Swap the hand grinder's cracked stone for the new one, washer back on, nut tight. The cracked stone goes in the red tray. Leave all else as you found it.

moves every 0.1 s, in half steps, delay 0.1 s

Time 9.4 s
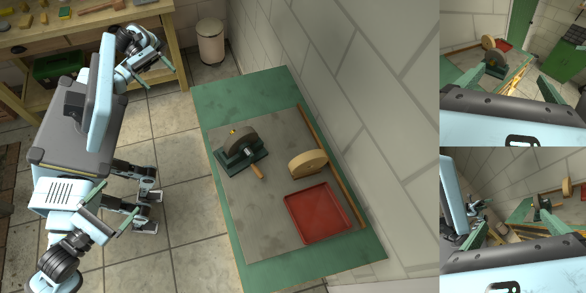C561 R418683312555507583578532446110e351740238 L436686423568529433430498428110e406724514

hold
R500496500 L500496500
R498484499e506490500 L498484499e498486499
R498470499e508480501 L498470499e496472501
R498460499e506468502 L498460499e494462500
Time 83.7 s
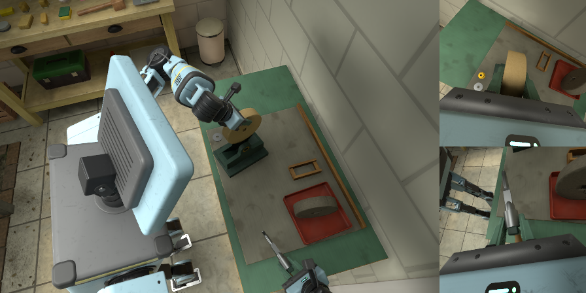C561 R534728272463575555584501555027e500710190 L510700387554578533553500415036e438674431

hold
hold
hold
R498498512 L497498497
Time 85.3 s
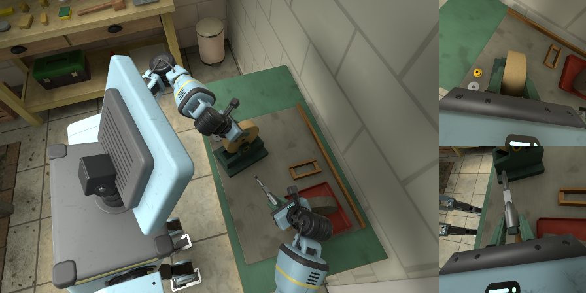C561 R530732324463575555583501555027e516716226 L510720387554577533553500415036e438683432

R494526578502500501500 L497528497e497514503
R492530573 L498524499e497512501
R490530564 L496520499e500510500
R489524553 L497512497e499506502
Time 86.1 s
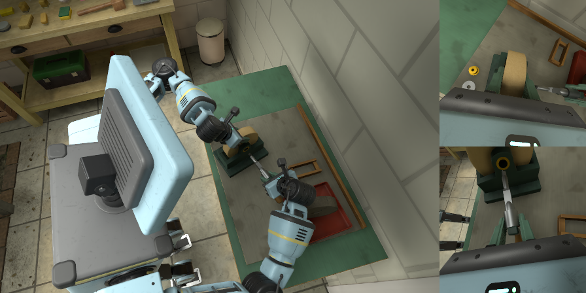C561 R526742350463575555583501555027e515719250 L510730387554577533553500415036e437688433

L499496497
L499496497500500500500
hold
hold
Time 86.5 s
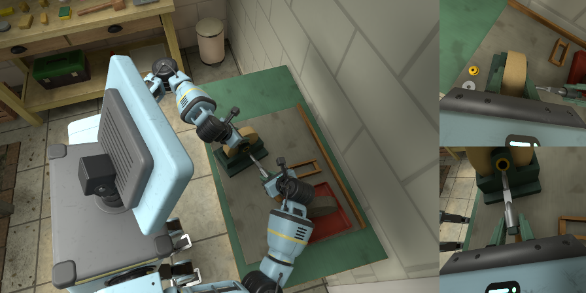C561 R526742350463575555583501555027e515719251 L510730387554578533553500415036e437689433

hold
R499496497
hold
hold
hold
L499494497
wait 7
L498500499500500500519
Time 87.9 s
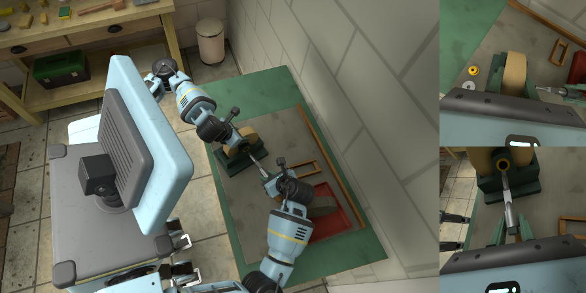C561 R526742350463575555583501555027e515719250 L510730387554578533553500415036e437689432

hold
hold
hold
L498500499
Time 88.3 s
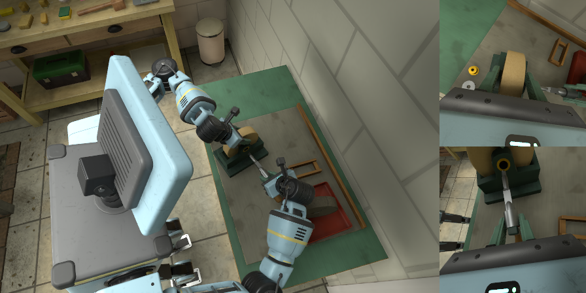C561 R526742350463575555583500555027e515719250 L510730387554578533553500415055e437689432

L494494498
L487486494
R497498501 L479474487
R497498503 L474462483
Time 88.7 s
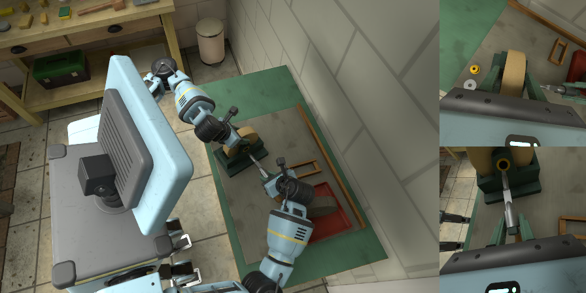C561 R526742350463575555583501555027e515719250 L508728386553578533553500415055e437688433

R496498505 L466452483
R496500507500502500500 L460448487
R493500510 L458454499
R491500514 L455466517
